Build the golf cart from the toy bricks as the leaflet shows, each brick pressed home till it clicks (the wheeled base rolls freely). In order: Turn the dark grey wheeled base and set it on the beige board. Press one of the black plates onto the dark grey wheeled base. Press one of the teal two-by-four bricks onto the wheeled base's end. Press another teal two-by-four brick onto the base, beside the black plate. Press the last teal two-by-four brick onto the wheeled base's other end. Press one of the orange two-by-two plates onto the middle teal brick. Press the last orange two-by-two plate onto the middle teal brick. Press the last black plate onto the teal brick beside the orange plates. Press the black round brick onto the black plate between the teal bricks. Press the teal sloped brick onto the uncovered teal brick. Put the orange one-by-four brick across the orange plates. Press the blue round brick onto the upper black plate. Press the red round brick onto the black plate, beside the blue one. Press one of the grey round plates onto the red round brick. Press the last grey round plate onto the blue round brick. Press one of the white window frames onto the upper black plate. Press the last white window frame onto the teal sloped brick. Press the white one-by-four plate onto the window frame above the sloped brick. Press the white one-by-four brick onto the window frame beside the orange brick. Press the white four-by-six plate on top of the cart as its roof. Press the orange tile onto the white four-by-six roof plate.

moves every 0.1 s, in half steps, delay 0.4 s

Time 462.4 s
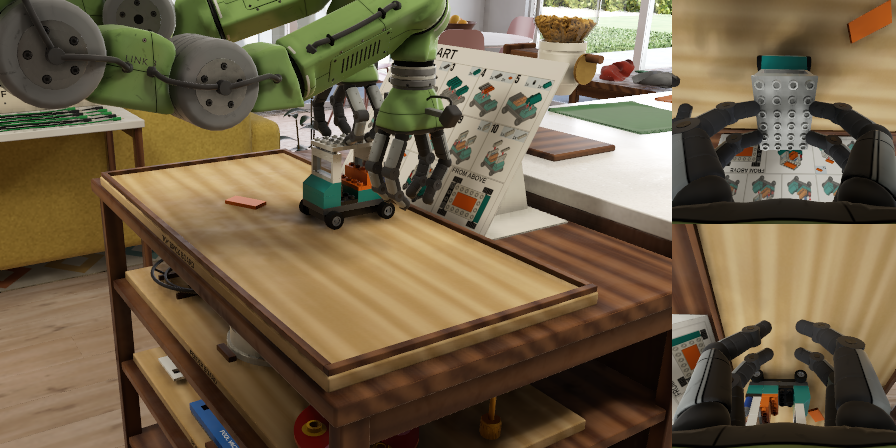C520 R522577492500600500418500443026t519479647i518521647m482520646r482479647e460532450 L502567529500600501447499585049t519533633i518468632m482469631r482533632e427520515

L497504500
L497500500
L497494500
L496490499t500491498i500513495m500513496r500484494
hold
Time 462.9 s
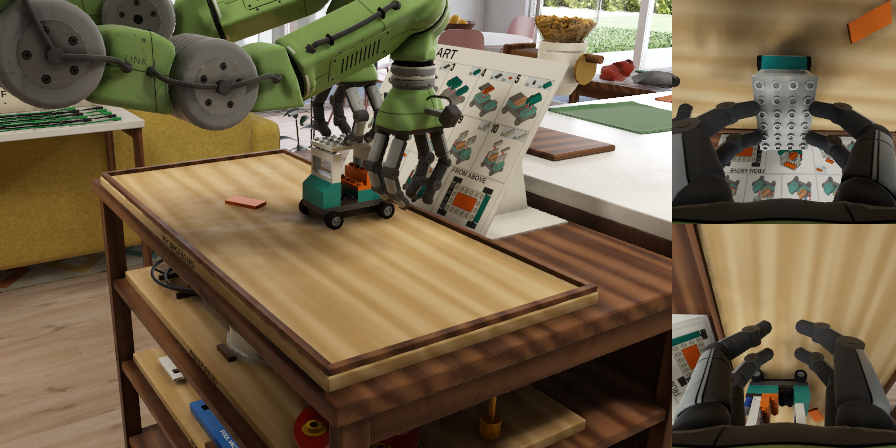C520 R522577492500600500418500443026t519479647i518521647m482520646r482479647e460532450 L502567529500600501447499585049t519533633i518468632m482469631r482533632e427520515

hold
hold
hold
L499500501501502501500
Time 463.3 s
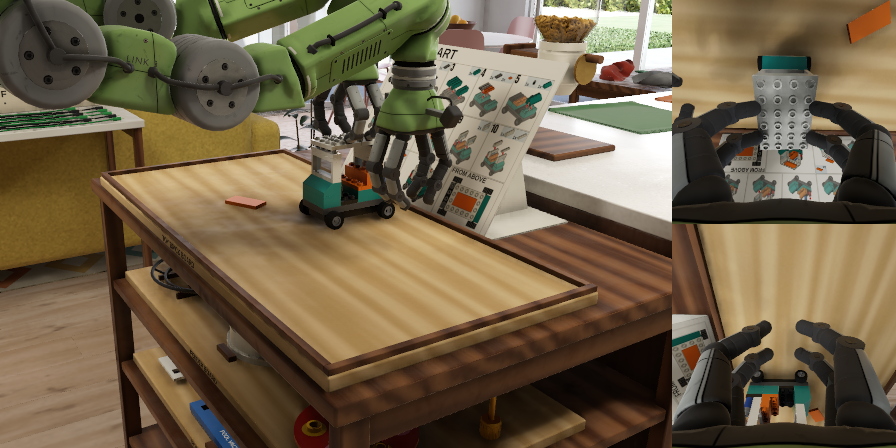C520 R522577492500600500418500443026t519479647i518521647m482520646r482479647e460532450 L502565529500600500447500585048t519533634i518469632m482469631r482533633e427519515

L501500501503502506500
L500500500
L499500499
hold
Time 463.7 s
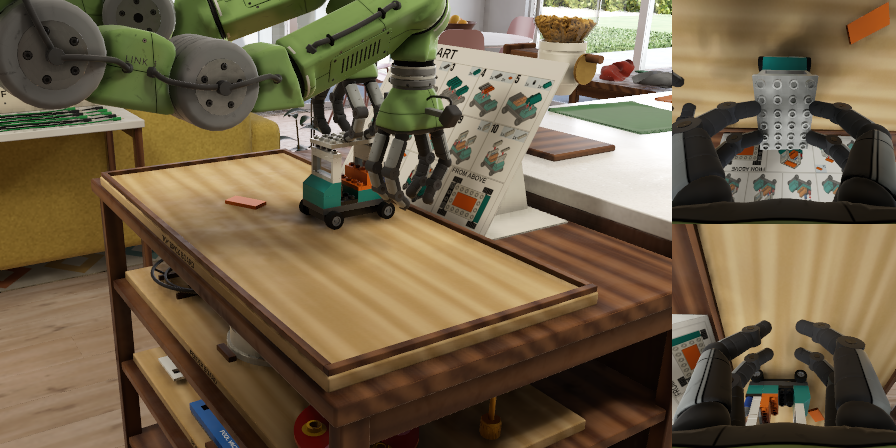C520 R522577492500600500418500443026t519479647i518521647m482520646r482479647e460532450 L501565529500600500447500585048t519533634i518469632m482469631r482533633e427519515

R497498500
hold
Lt500491497i500512496m500512497
L497500500
